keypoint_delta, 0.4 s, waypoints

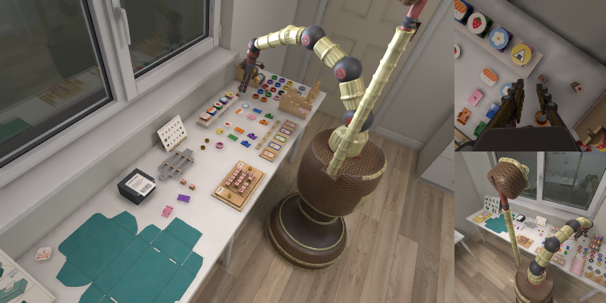R 169 997 1538, -18 98 -12, -11 11 99, 27. Base. Camera 1085, 5 72 69, 100 -7 0

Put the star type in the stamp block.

R512523629509502503473493492 B500500500
